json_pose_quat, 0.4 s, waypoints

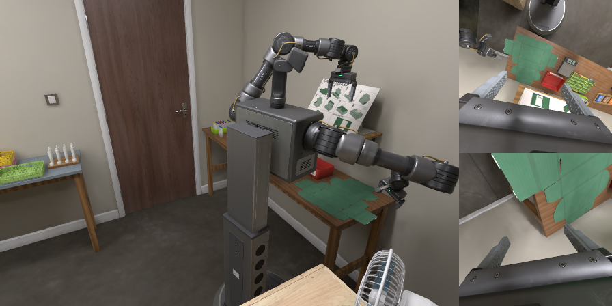R 553 -351 133, 46 26 -85, 20 90 38, 110. L 456 -50 619, 0 0 -100, 0 100 0, 110. Base. Camera -825 -777 928, 56 72 -41, 78 -62 -1
{"right": {"position": [0.553, -0.351, 0.133], "rotation": [0.217, 0.145, 0.950, 0.169], "gripper": 0.110}, "left": {"position": [0.456, -0.050, 0.619], "rotation": [0.000, 0.001, -1.000, -0.001], "gripper": 0.110}, "base": [0.000, 0.000, 0.000]}

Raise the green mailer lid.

{"right": {"position": [0.615, -0.294, 0.129], "rotation": [0.302, 0.061, 0.948, 0.075]}, "left": {"position": [0.455, -0.049, 0.619]}, "base": [0.000, 0.000, -0.001]}
